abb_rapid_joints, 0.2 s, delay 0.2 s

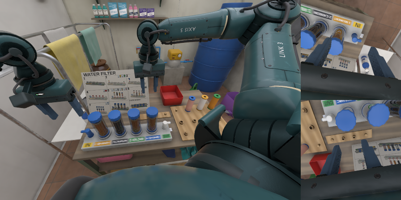R joints 135 54 -124 115 -65 85 -105, 395 -246 302, -1 0 -100, 40 92 0, 41. L joints 103 24 -89 94 -77 95 -134, 449 62 291, 0 0 -100, 42 91 0, 74. Torso joints 466. Base. Head -35 42. Camera 98 -47 560, 61 -42 -67, -57 -82 0
T_ROB_R: MoveAbsJ [135.1,53.8,-123.9,114.6,-65.2,84.5,-104.7], vmax, fine, tool0;
T_ROB_R: g_MoveTo 40.9;
T_ROB_L: MoveAbsJ [103.4,24.2,-89.3,94.3,-77.2,95.2,-134.0], vmax, fine, tool0;
T_ROB_L: g_MoveTo 74.0;
Set_torso [465.7];
Set_base [0.0,0.0,0.0];
Set_head [-34.6,42.0];

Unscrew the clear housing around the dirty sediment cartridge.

T_ROB_R: MoveAbsJ [126.0,55.1,-124.6,113.4,-73.3,79.0,-94.9], vmax, fine, tool0;
T_ROB_R: g_MoveTo 33.9;
T_ROB_L: MoveAbsJ [98.9,14.0,-91.0,81.9,-81.7,92.4,-152.1], vmax, fine, tool0;
Set_base [-0.2,0.1,0.0];
